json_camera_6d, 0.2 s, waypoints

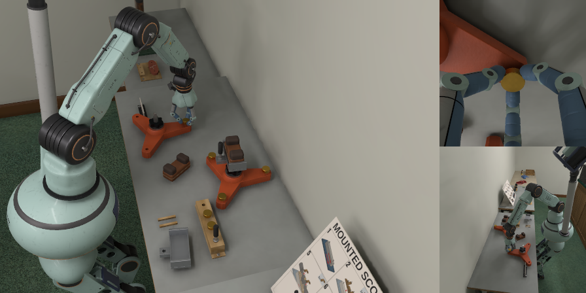R -135 -105 1880, -1 74 67, 98 -12 14, 21, tips 0 -18 146, 17 8 146, -16 10 146. Base. Camera 1237, 1 -74 -67
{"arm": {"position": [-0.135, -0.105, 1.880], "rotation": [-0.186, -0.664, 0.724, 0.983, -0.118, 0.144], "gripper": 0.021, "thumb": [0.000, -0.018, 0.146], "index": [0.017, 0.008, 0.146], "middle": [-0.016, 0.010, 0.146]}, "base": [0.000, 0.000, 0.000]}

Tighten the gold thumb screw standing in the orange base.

{"arm": {"position": [-0.134, -0.105, 1.879], "rotation": [0.328, -0.634, 0.701, 0.945, 0.225, -0.238], "gripper": 0.007, "thumb": [0.000, -0.003, 0.139], "index": [-0.002, 0.000, 0.136], "middle": [0.000, -0.002, 0.136]}, "base": [0.000, 0.000, 0.000]}
